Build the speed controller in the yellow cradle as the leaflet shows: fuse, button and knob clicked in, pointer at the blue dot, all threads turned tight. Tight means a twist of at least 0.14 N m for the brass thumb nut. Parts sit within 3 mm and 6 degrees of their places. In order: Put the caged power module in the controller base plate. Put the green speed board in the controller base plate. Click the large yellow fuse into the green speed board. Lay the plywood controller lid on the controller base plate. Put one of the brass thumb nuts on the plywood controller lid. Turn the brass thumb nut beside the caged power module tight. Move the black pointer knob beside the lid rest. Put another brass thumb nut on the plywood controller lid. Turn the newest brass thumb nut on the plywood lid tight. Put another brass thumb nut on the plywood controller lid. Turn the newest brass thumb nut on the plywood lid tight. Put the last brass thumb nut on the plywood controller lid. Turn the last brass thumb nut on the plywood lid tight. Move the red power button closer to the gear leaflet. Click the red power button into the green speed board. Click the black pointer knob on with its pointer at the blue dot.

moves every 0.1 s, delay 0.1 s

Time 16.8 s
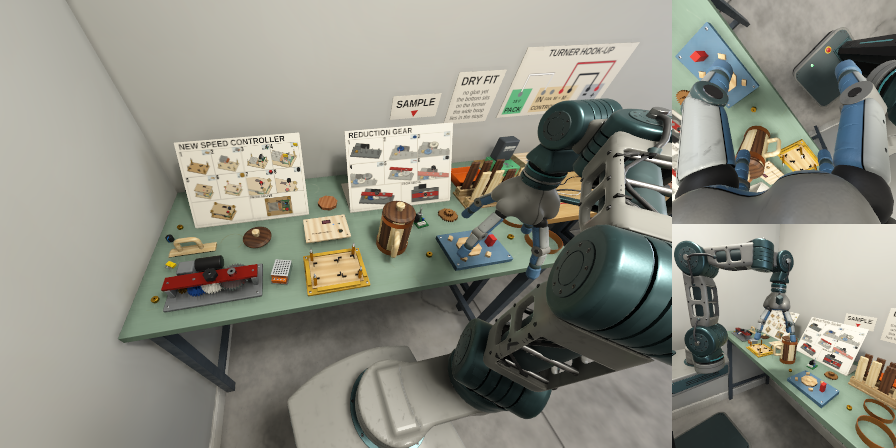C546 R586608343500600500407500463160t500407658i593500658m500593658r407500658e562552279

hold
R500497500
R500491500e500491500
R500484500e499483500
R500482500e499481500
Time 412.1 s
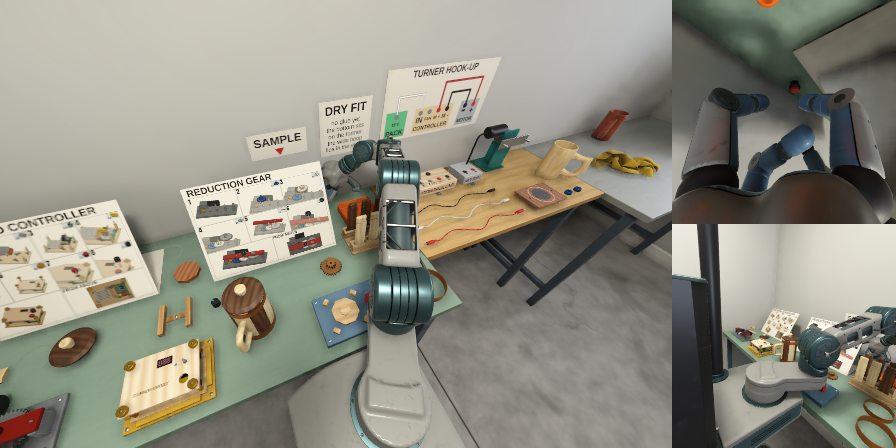C546 R475652444430571513437449442052t500461658i539500658m500532658r525500606e533591375

Rr500500498
Rr500500498
Rr500500498
Rr500500498
hold
Rt500504500i496500500r499500498
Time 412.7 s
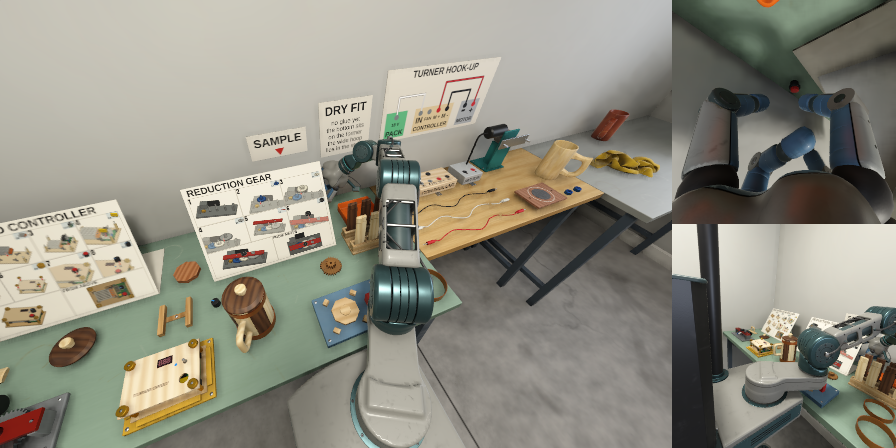C546 R475652445430570513437449442052t500461658i539500658m500532658r524500602e533591375

hold
Rr499500498
Rr500500498
Rt500501500r500500498
Rr500500498
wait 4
R498502499499499500500e499510500
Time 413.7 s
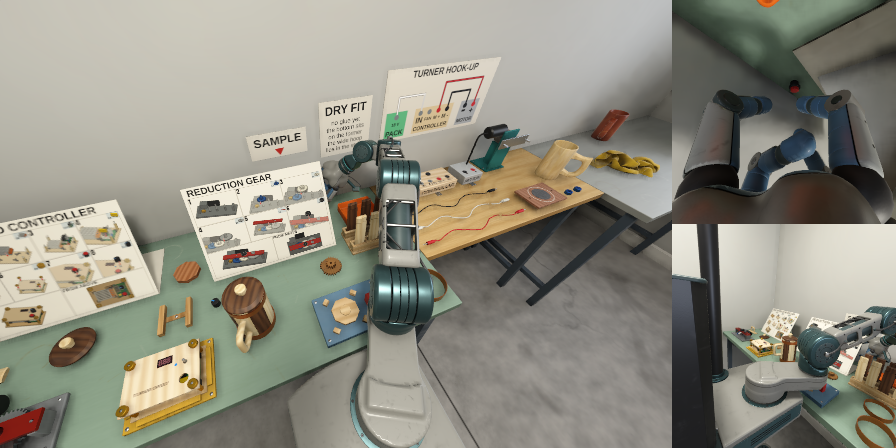C546 R475652445430570513437449442048t500465657i535500658m500532658r524500599e533591375

R495504498499499499500
R493505498499499499500
R491504497499498499500
R490508497499498499500
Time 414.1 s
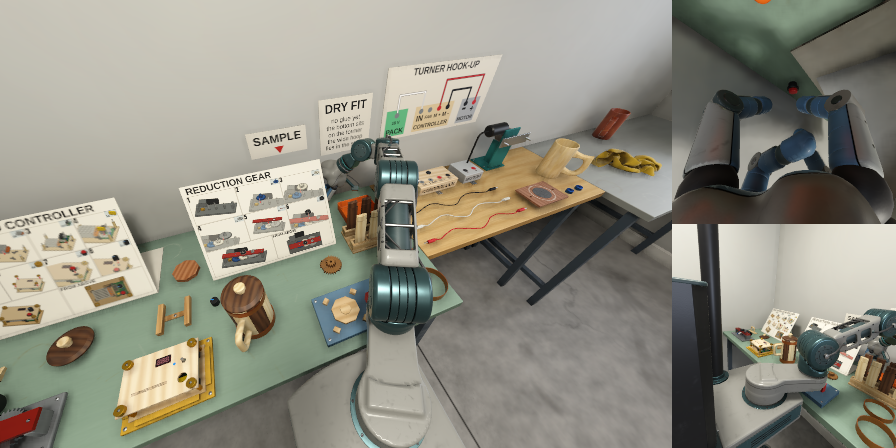C546 R473652444431571512437449442048t500465657i535500658m500532658r524500598e532592375

R489509498
R489508497500499499500
R491506498500499498500
R492506499
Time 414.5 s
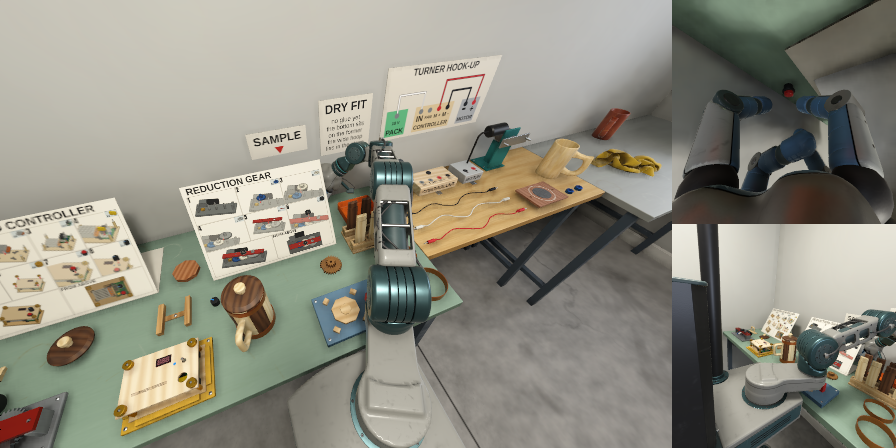C546 R469655443431572510438449441048t500465657i535500658m500532658r524500598e529593376

R492506499499499499500
R492506499
R492507499
R491507499500499500500
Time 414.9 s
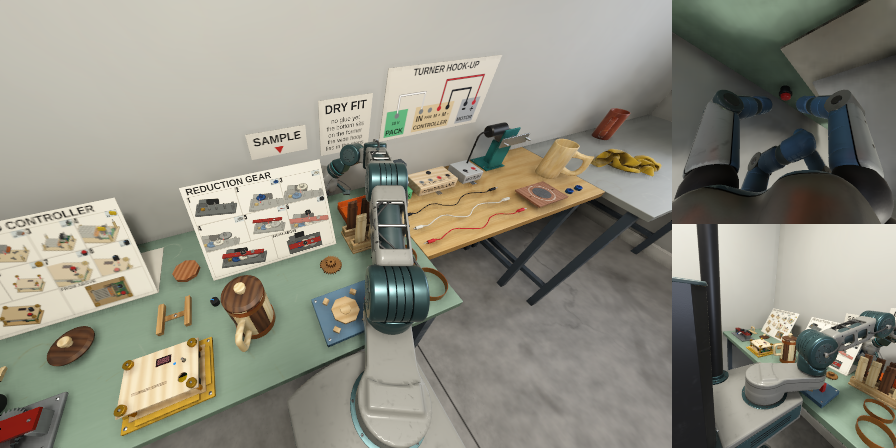C546 R466658442432573508438449440048t500465657i535500658m500532658r524500598e526595377

R492506499
R492507500
R492506500
R492506500
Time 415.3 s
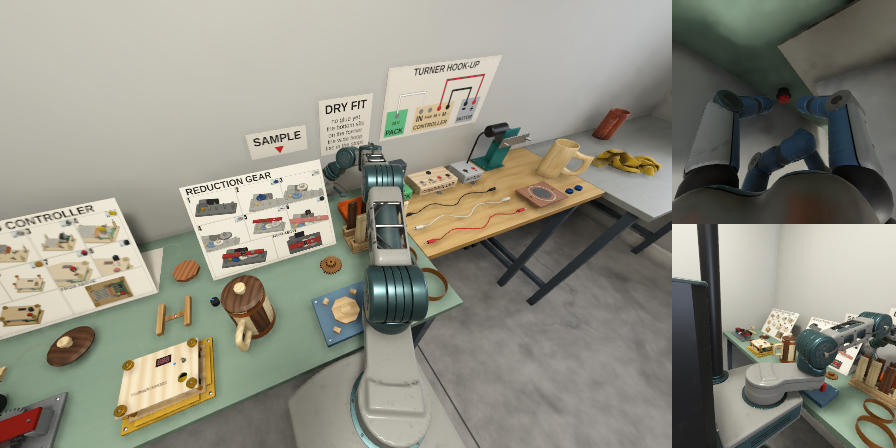C546 R462661442432573507438449440048t500465657i535500658m500532658r524500598e524596377

R493506501
R493507501
R492507501
R492507501
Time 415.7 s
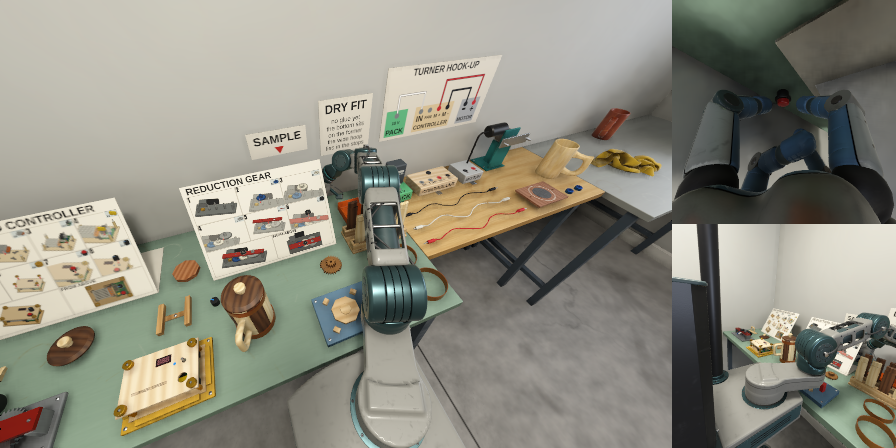C546 R459664442432573507438449440048t500465657i535500658m500532658r524500598e522597378

R492506502
R493506502
R494505501
R495504501
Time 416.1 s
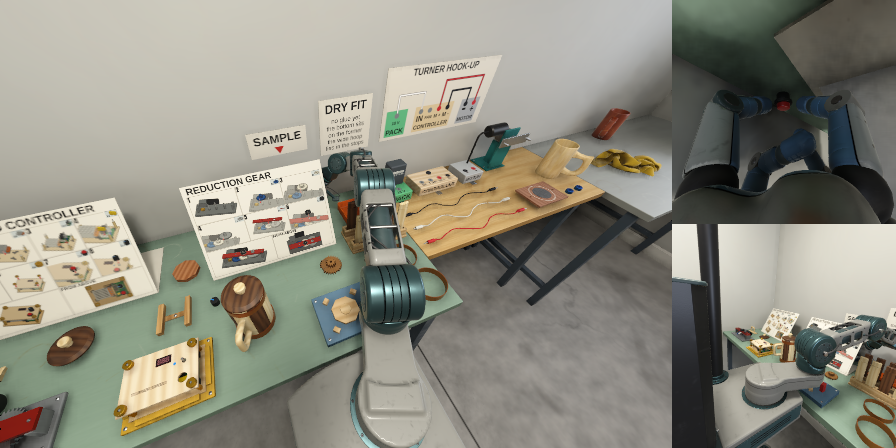C546 R456667442432573507438449440048t500465657i535500658m500532658r524500598e519600378

R496503501
hold
hold
hold
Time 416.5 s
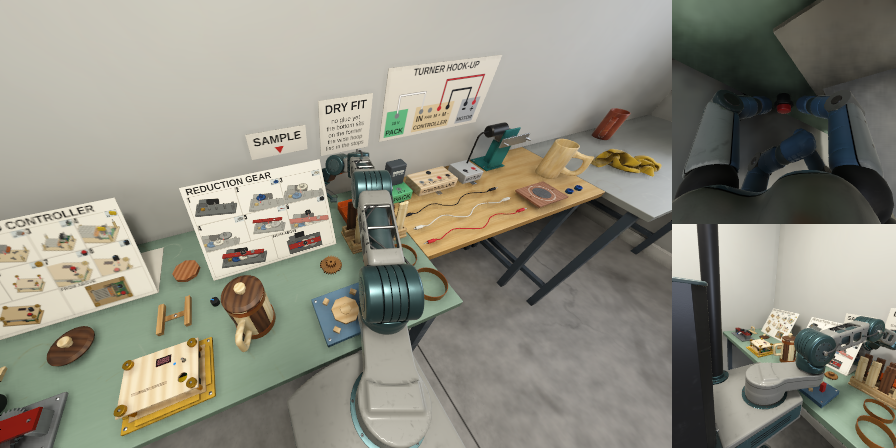C546 R454668443432573507438449440048t500465657i535500658m500532658r524500598e518601379

hold
hold
R500501500
R500502500
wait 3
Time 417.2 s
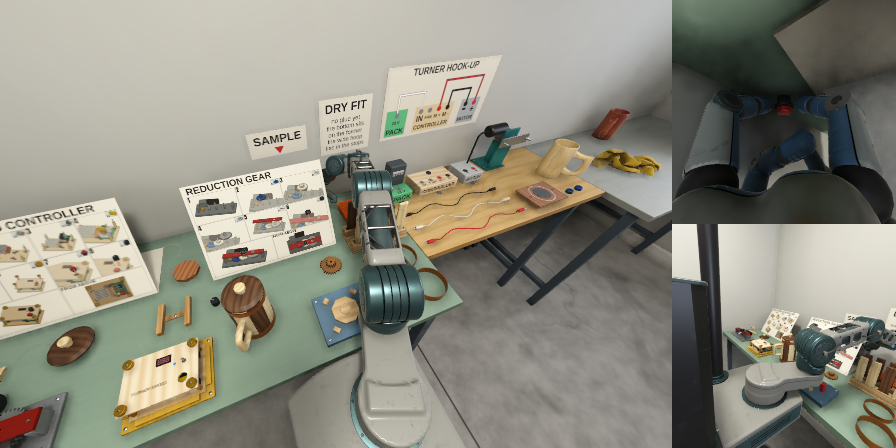C546 R454668443432573507438449440048t500466657i535500658m500532658r524500598e518601379

Rt500503501i498500501
hold
Rt500503501
Rt500504501i498500501
Rt500504500i498500500
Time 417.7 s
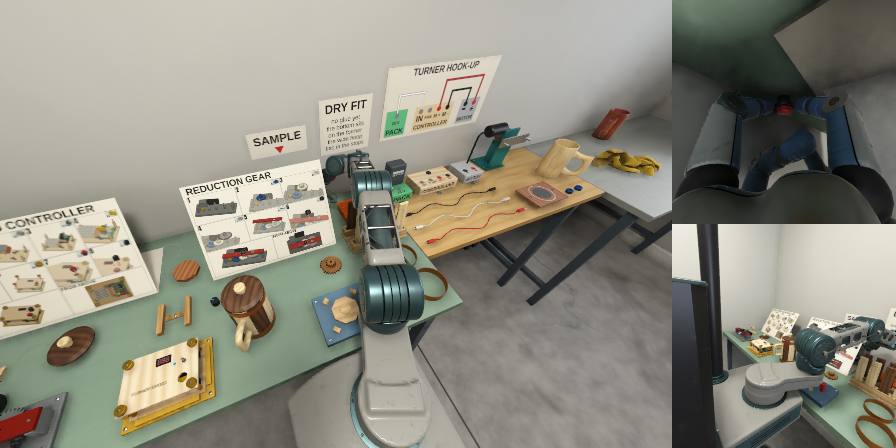C546 R454668443432573507438449440045t500469659i534500659m500532658r524500598e518601379

Rt500505499i497500500
Rt500506499i496500500
Rt500506499
Rt500505499
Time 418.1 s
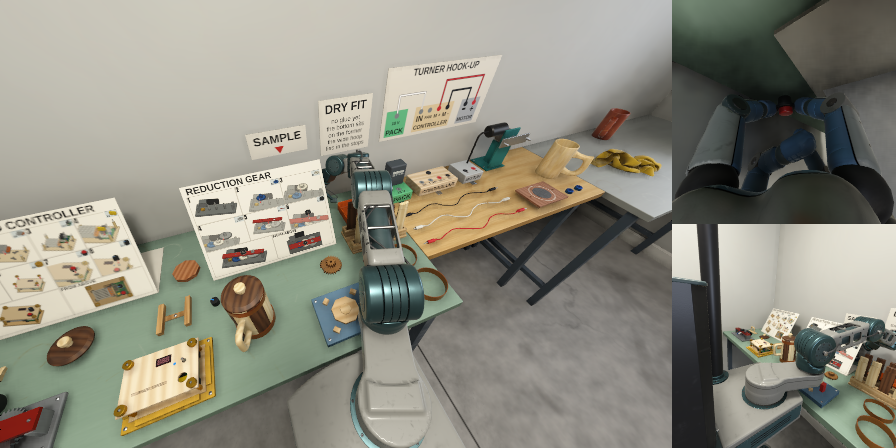C546 R454668443432573507438449440039t500474658i532500659m500532658r524500598e518601379

Rt500506499i495500499
Rt500507498
Rt500507498
Rt500506497
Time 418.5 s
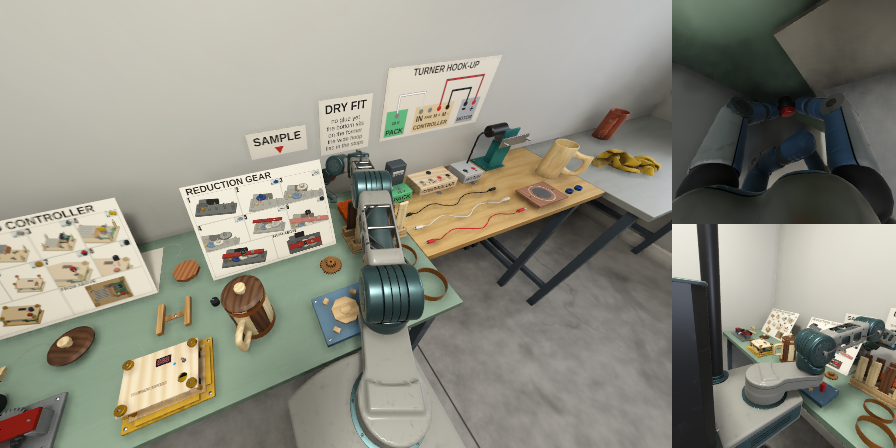C546 R454668443432573507438449440035t500479658i533500660m500532658r524500598e518601379

R502499499t500503498
R504499499
R507498500
R508498500
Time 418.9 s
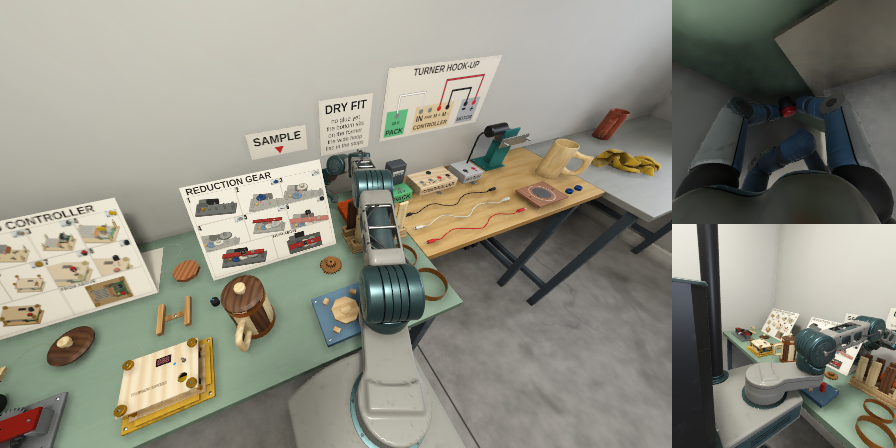C546 R455668443432573507438449440033t500480657i534500661m500532658r524500598e519601379

R508497500
R508497499
R507497499
R505497500
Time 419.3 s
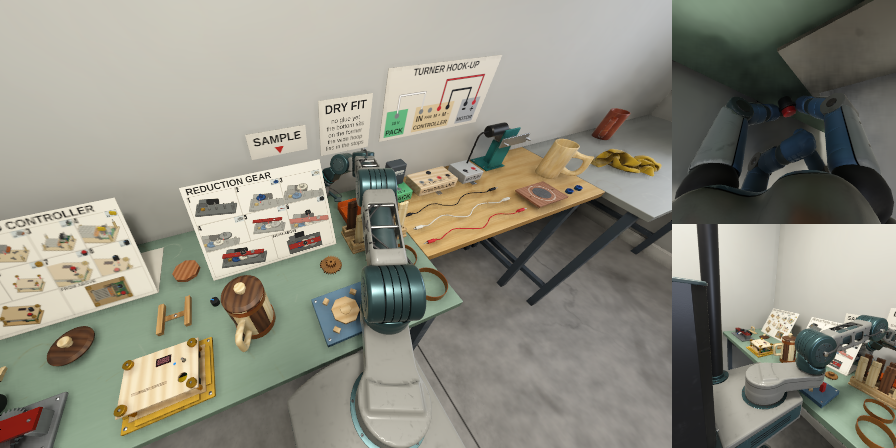C546 R458667443432573507438449440033t500480657i534500661m500532658r524500598e521600378

R503499500
hold
hold
hold
hold
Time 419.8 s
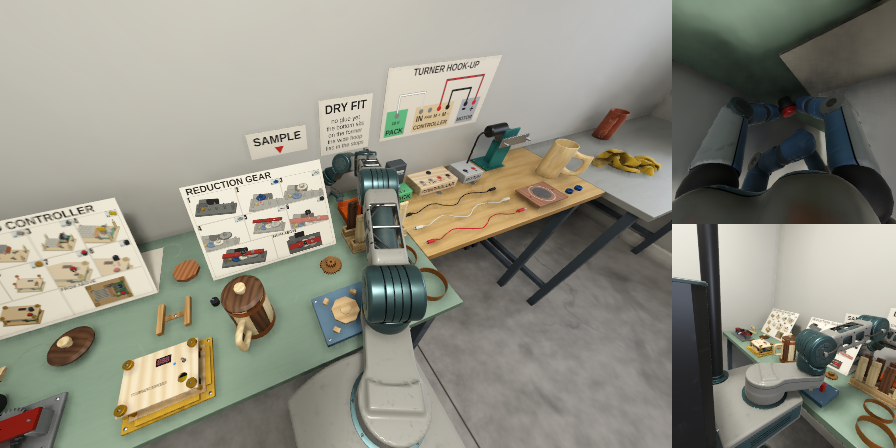C546 R460666443432573507438449440033t500480657i534500661m500532658r524500598e522599378

R502498500
R506495500500501499500
R510493501500503500500
R512492500500504500500
R516490501500504500500
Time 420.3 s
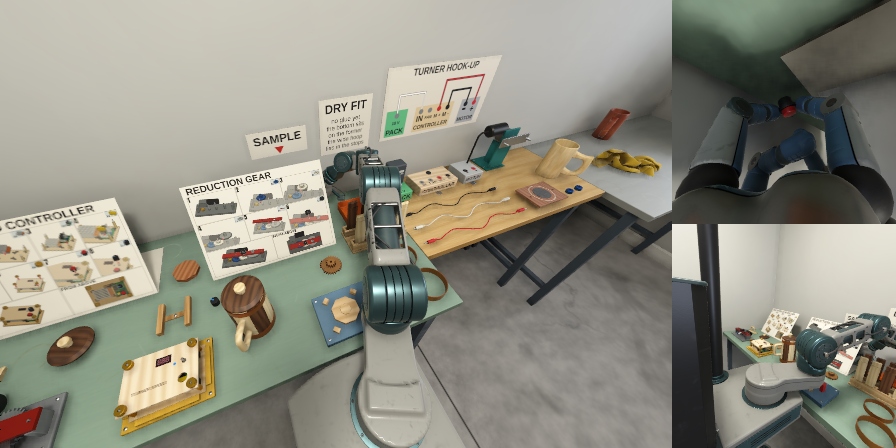C546 R462665443433574509437449441033t500480657i534500661m500532658r524500598e523597377

R518488501500504500500
R518488502500504500500
R518488502500504500500
R516490501499504499500
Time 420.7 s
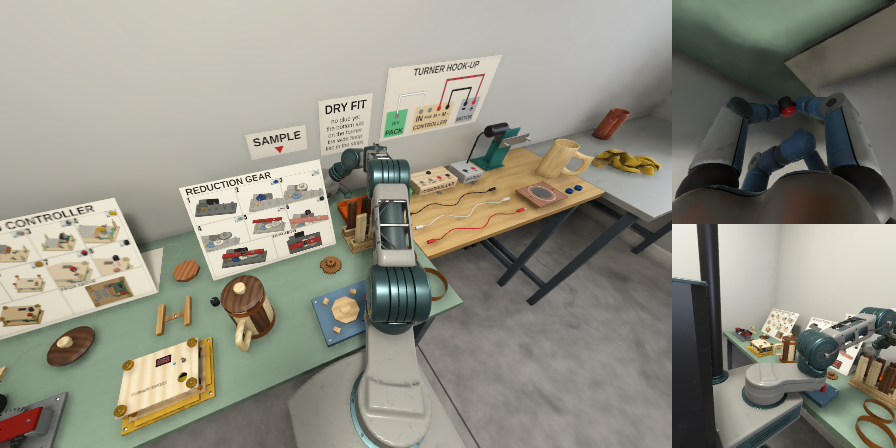C546 R469660443433573513434449445033t500480657i534500661m500532658r524500598e527590375

R513491501499503500500
R509493501500502500500
R508496501500502500500
R504498500
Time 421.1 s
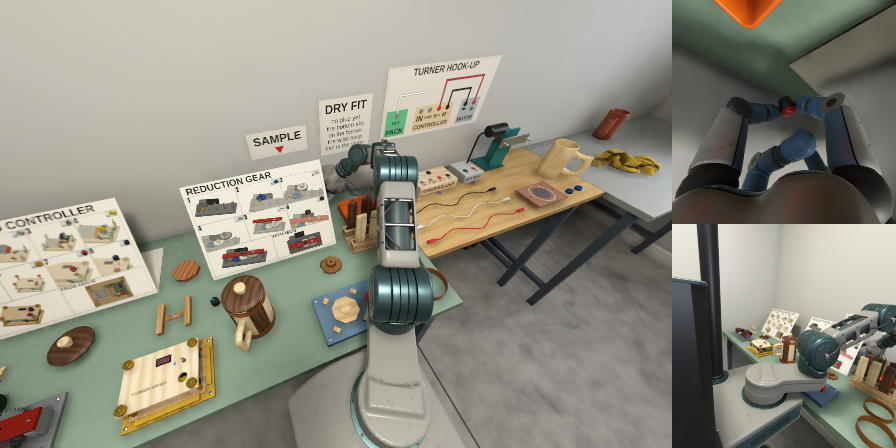C546 R474656444434574516431449448033t500480657i534500661m500532658r524500598e530587373

R501499500
hold
hold
hold
R503497501500501500500
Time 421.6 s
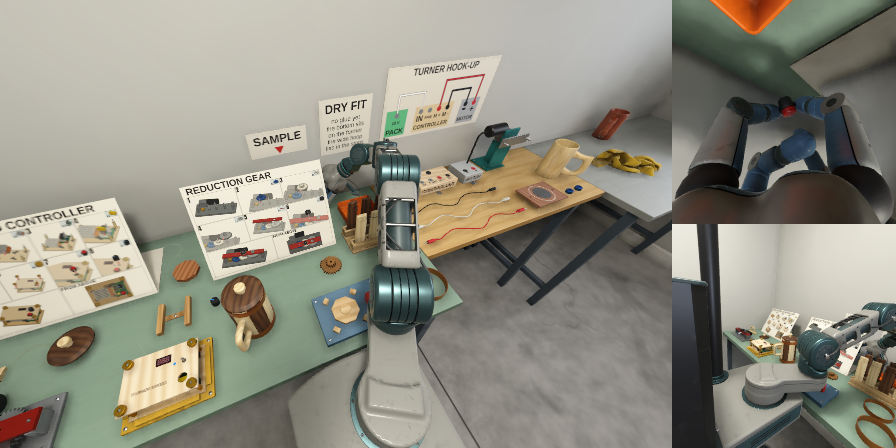C546 R476656444434574516431449449033t500480657i534500661m500532658r524500598e531586373

R506495502
R510492503500502500500
R512489504500503500500
R515485503500504500500
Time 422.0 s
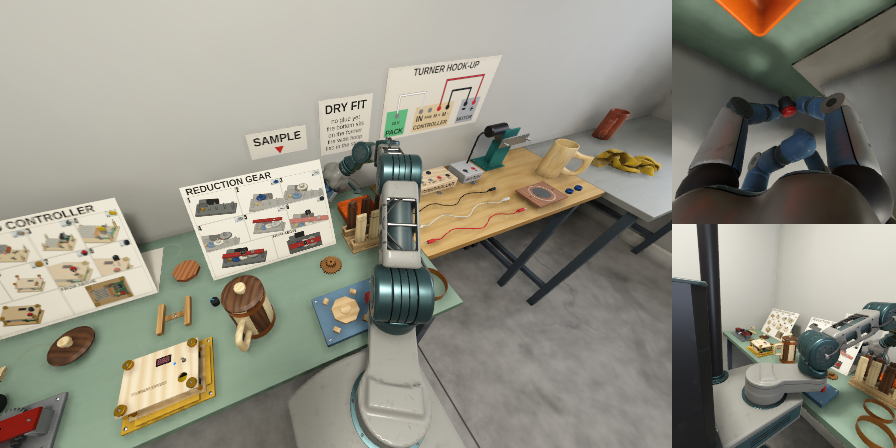C546 R478654445435574517430449450033t500480657i534500661m500532658r524500598e532586372

R519482503500504500500
R522478502500506500500
R524475501500508500500
R523470498500509500500
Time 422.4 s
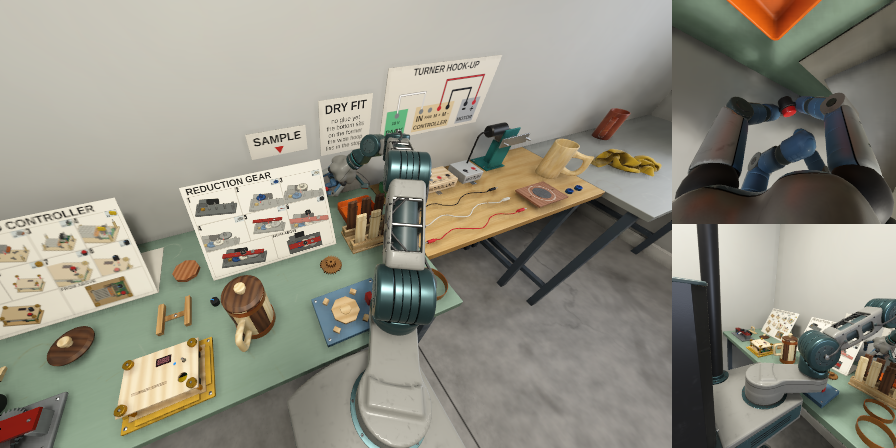C546 R486647446436574522426449455033t500480657i534500661m500532658r524500598e536582369

R520468495500510500500
R517467491498512501500
R514466487496514502500
R512467485495514502500
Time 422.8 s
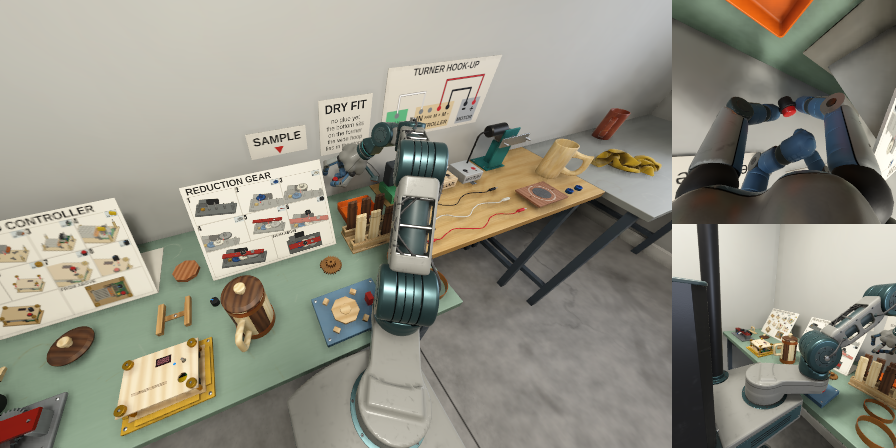C546 R494633445440573531421448468033t500480657i534500661m500532658r524500598e539571360

R511470483494513503500
R511472481494513503500
R512475477494513503500
R511482470496511502500
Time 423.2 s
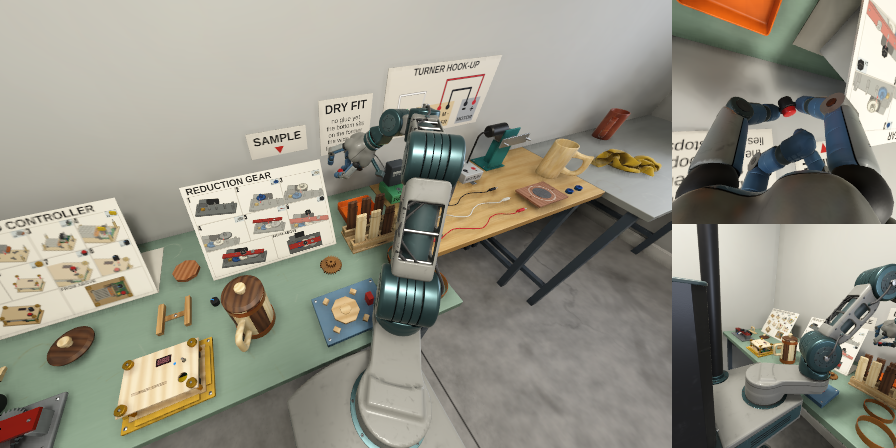C546 R500620438444574538418443489033t500480657i534500661m500532658r524500598e538562348

R509489465498508501500
R504494464499505500500
R499497464499503500500
R496499467499502500500
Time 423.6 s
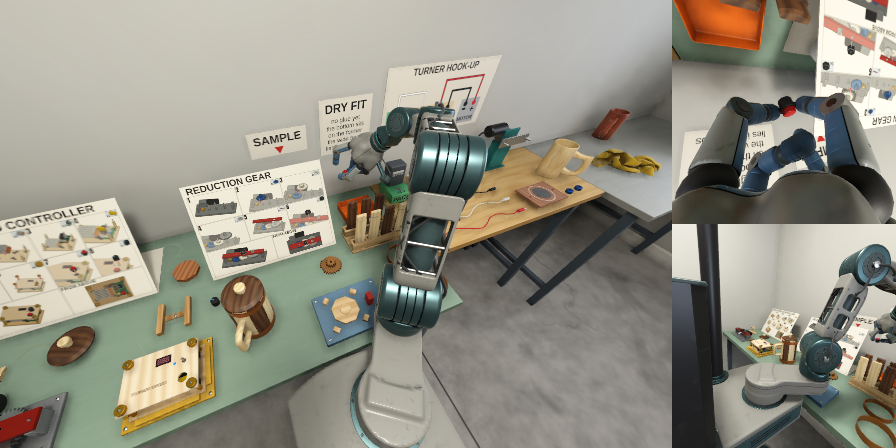C546 R503615424447574542419441501033t500480657i534500661m500532658r524500598e536554331

R494499471499501500500
R494500477499501500500
R495500482
R497500486
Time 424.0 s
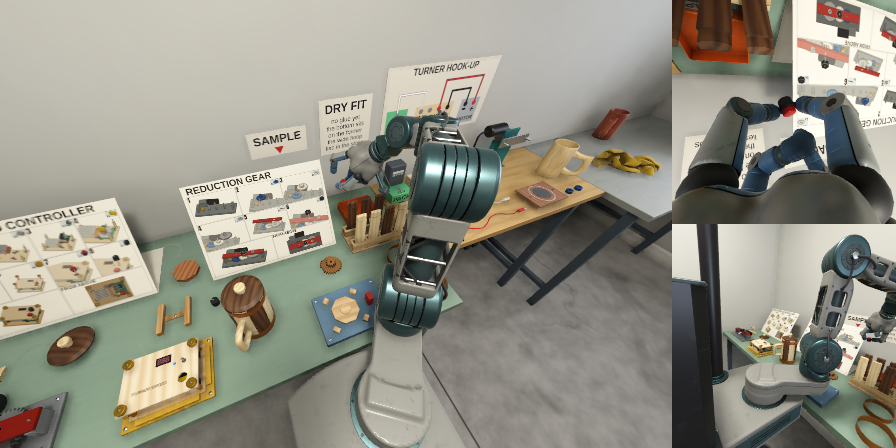C546 R501614412448574544419441504033t500480657i534500661m500532658r524500598e533552318

R498500490
R498500494
R499500498
hold
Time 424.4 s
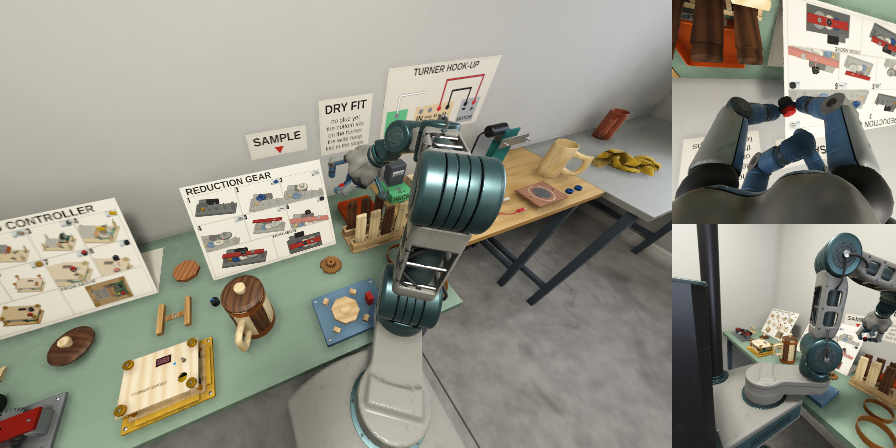C546 R500614407448574544419441504033t500480657i534500661m500532658r524500598e532552313

hold
hold
R499500500e503500499
R497501500e504500498
R495503500500501500500e503500498
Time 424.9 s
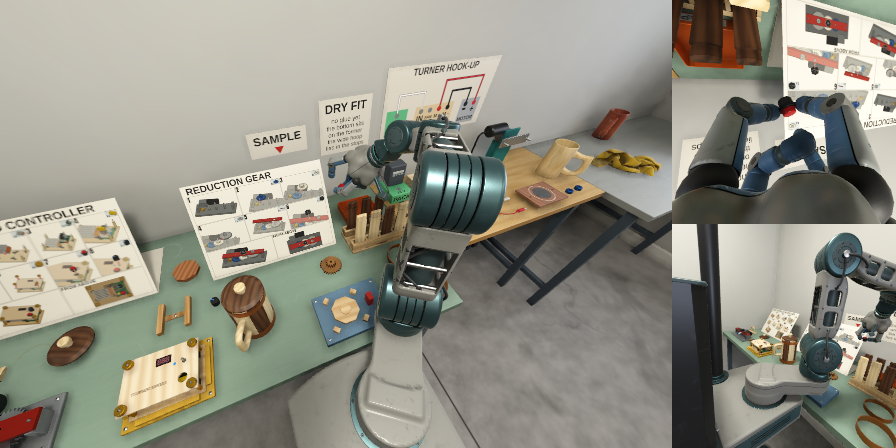C546 R500614407448574543419441504033t500480657i534500661m500532658r524500598e533552313

R492504500e503500498
R489506499499502500500e504500498
R487508499499502501500e505500498
R484509497499502501500e506500498
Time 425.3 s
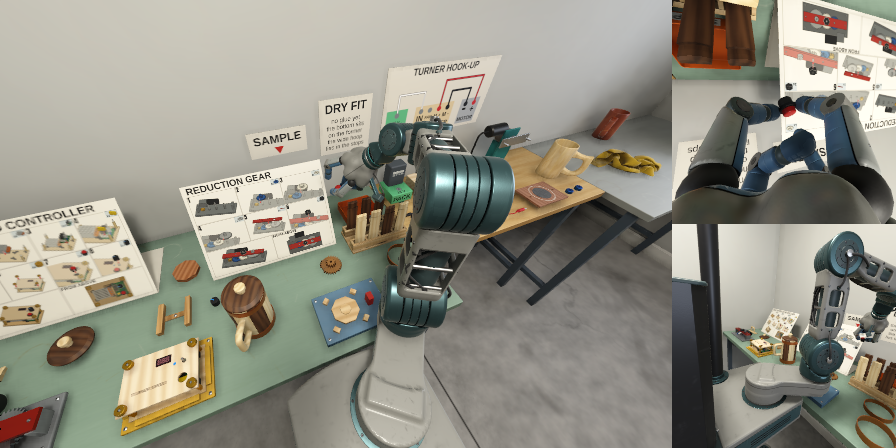C546 R497616407449574544419441506033t500480657i534500661m500532658r524500598e534552312

R481510496499502501500e507500498
R480512494499503501500e507500498
R480513492499503501500e508500498
R479514489498503501500e509500498
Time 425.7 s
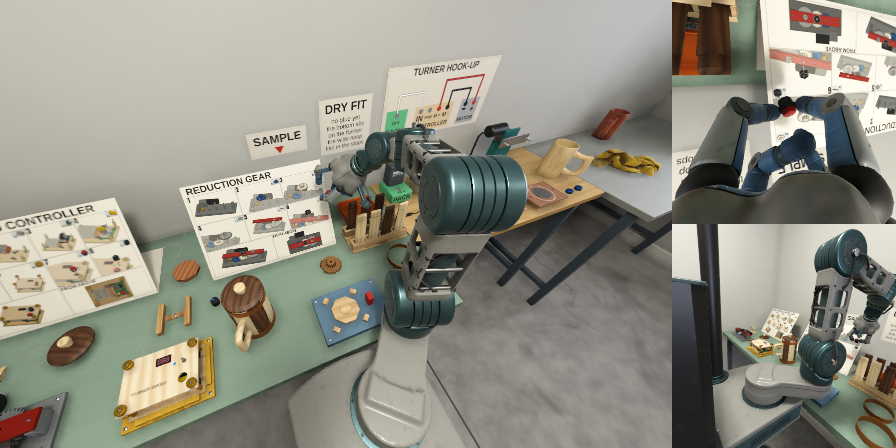C546 R489621406449574544421440510033t500480657i534500661m500532658r524500598e537552312

R478515487498503501500e509500499
R478516484499502501500e508500500
R478516482499502502500e508500500
R479516480498502502500e507500500
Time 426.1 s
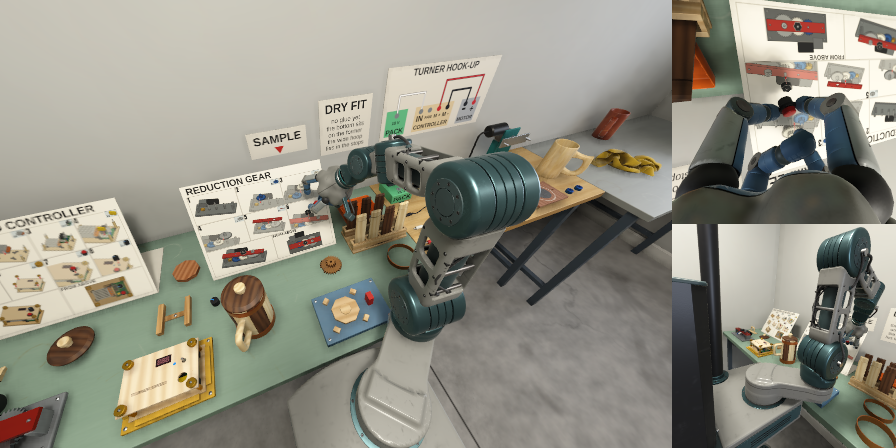C546 R480627400450574544422439514033t500480657i534500661m500532658r524500598e541552312

R480516478498502501500e505500500
R481515476498502501500e504500500
R483515475e503501499
R484513475499501502500e502501498
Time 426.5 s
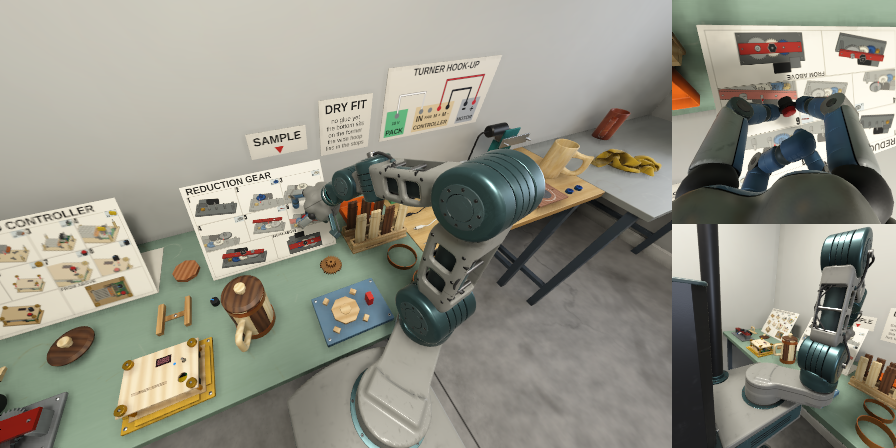C546 R472634391450575544424438519033t500480657i534500661m500532658r524500598e543552312

R485512474498500502500e502501498
R487511475498500501500e501501498
R489509477499500501500
R491508478499500501500
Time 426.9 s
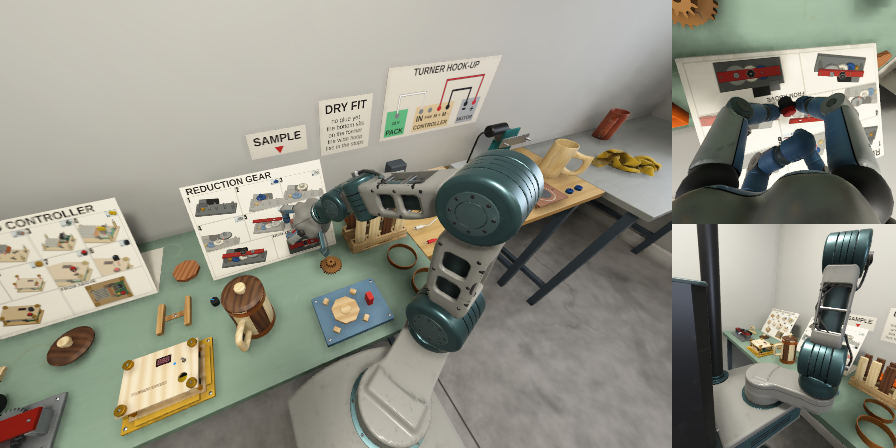C546 R465639381449574543425437521033t500480657i534500661m500532658r524500598e543552311

R492507481499499501500
R494505484
R495503489499499501500
R497502493
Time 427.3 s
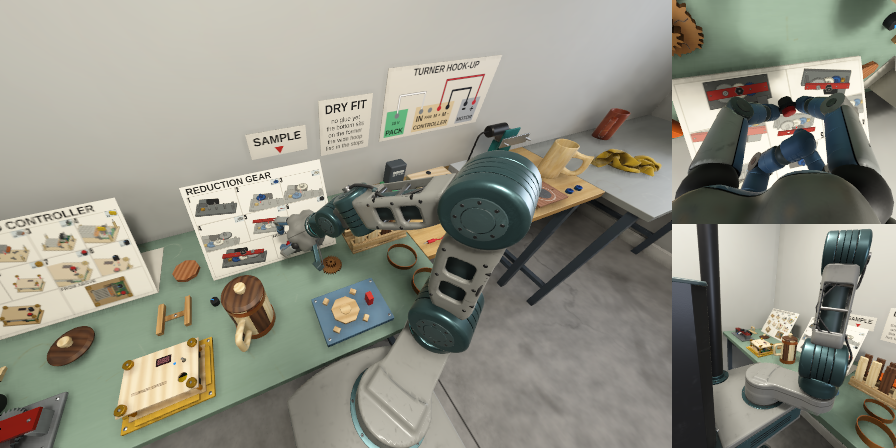C546 R462642373448574542426436521033t500480657i534500661m500532658r524500598e543552310

R499501497
hold
hold
R500504500
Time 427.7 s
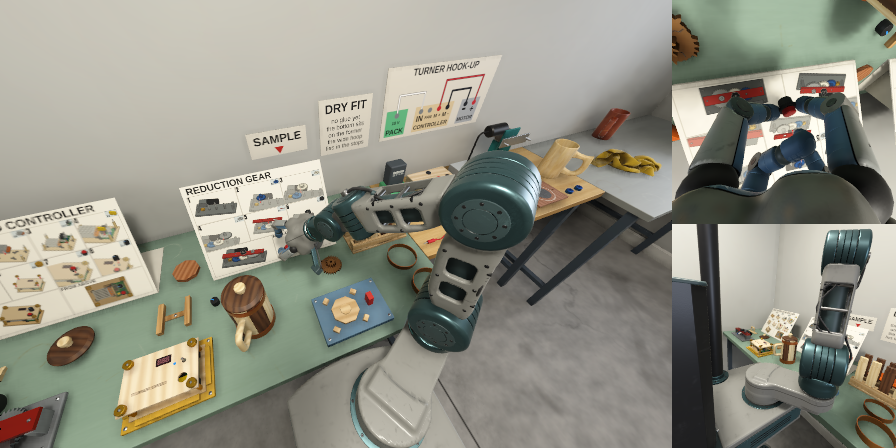C546 R461643371447574541426436521033t500480657i534500661m500532658r524500598e543552310

R500510500
R500515500e492504504
R500519500
R501522499
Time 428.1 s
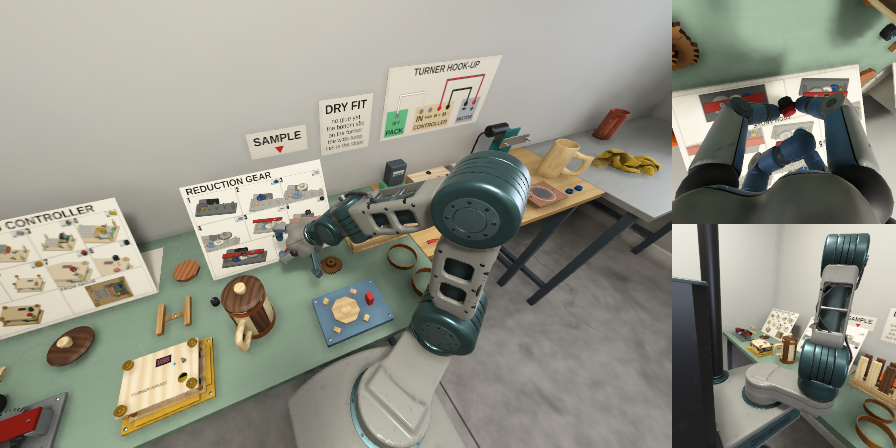C546 R461648371447574541426436521033t500480657i534500661m500532658r524500598e541553311

R500526500
R500528500
R501527500
R500524500
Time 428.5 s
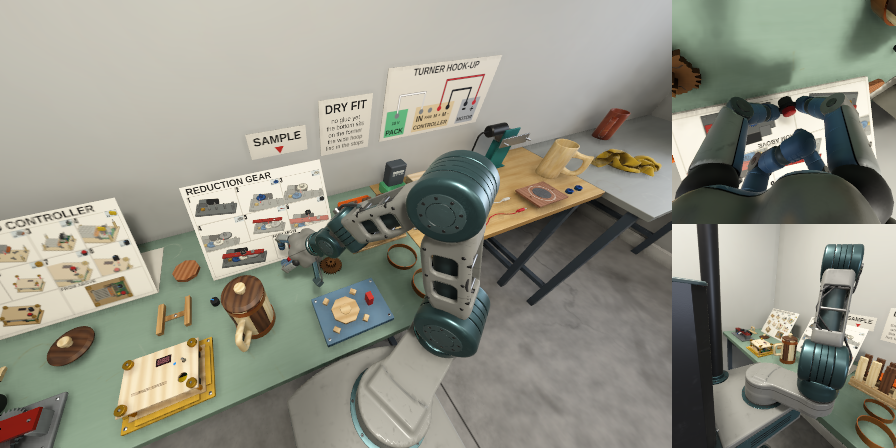C546 R461659371447574541426436521033t500480657i534500661m500532658r524500598e535555316

R500520500
R500515500
R501511500
R501508500
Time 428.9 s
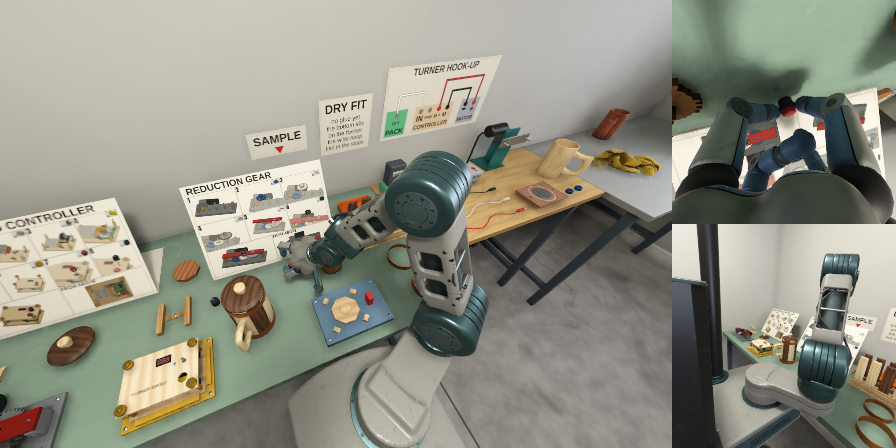C546 R461666371447574541426436521033t500480657i534500661m500532658r524500598e528558320

R500505500
R500504500
R500503500
R500502500
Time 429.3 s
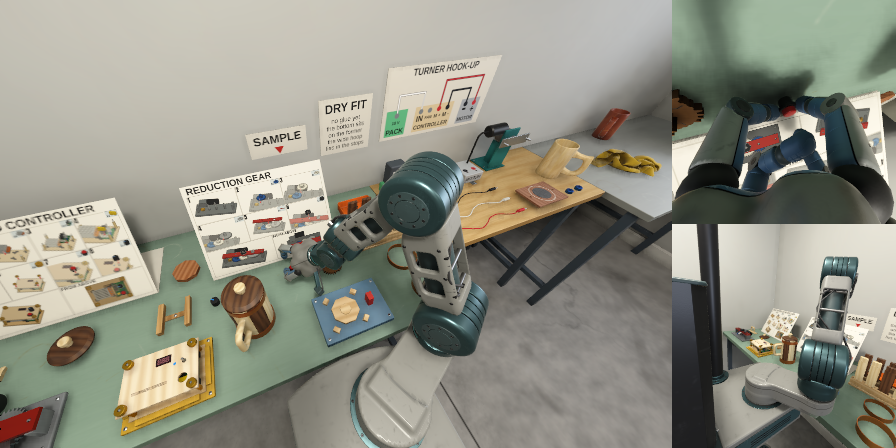C546 R461669371447574541426436521033t500480657i534500661m500532658r524500598e527559321

hold
R500501500
hold
hold
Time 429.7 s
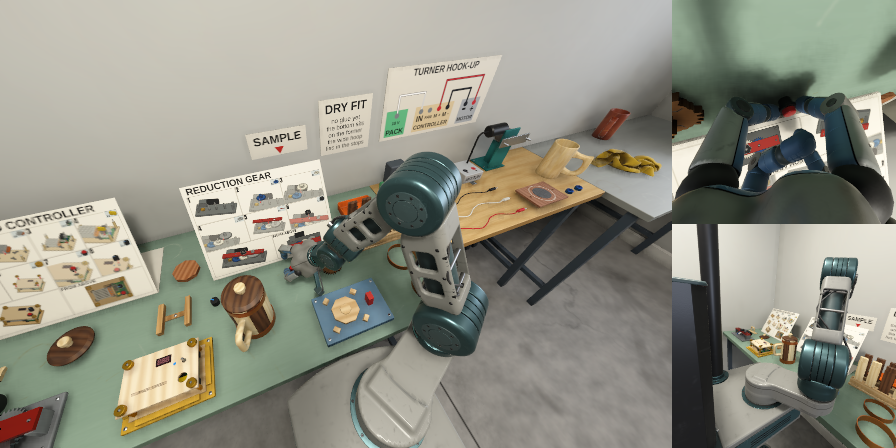C546 R461669371447574541426436521033t500480657i534500661m500532658r524500598e526559322

hold
Rt500496502i503500500
Rt500494503i502500500
Rt500493503i502500500
Rt500495501i502500499
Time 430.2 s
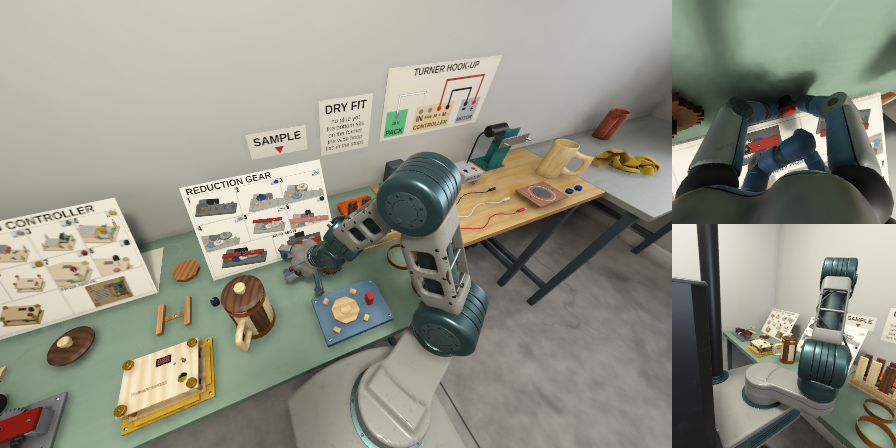C546 R461669371447574541426436521037t500477658i536500661m500532658r524500598e526559322

Rt500496500i503500500
Rt500498499i504500500
Rt500500499i505500501
Rt500502499
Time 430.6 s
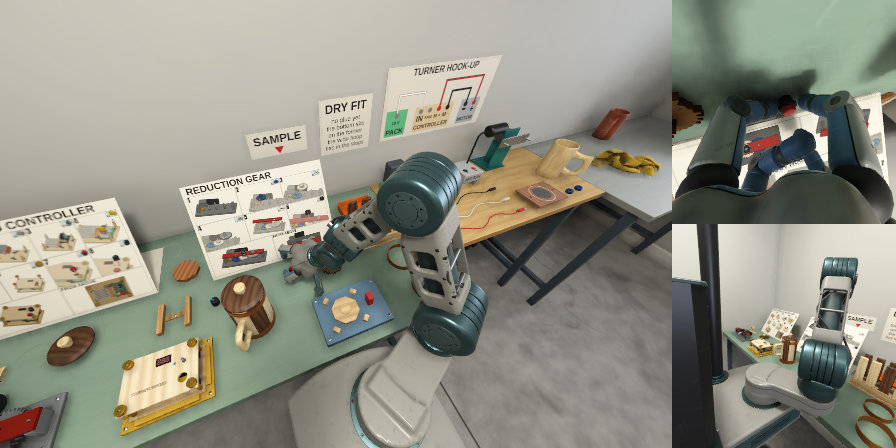C546 R461669371447574541426436521038t500476657i539500661m500532658r524500598e526559322

Rt500504500
hold
Rt500501500i502500499
Rt500499500
Ri502500499
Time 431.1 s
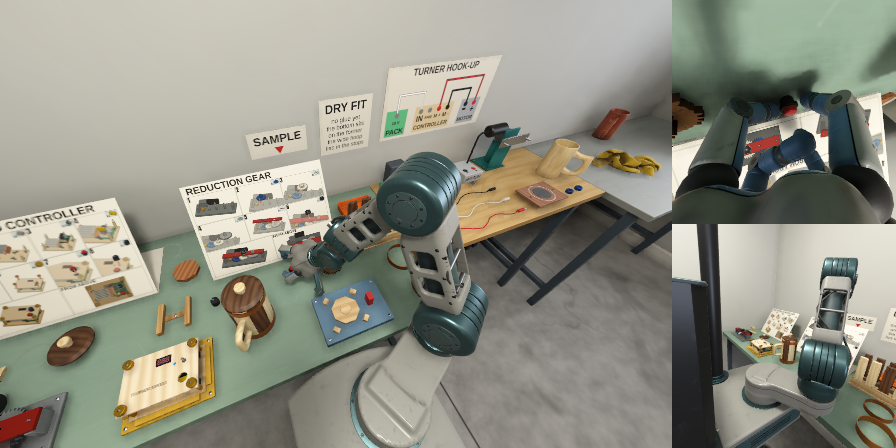C546 R461669371447574541426436521034t500479657i543500661m500532658r524500598e526559322

R500499500i502500499
R501499501i502500499
R501497501i502500499
R500495500i502500499
R501491499i502500499
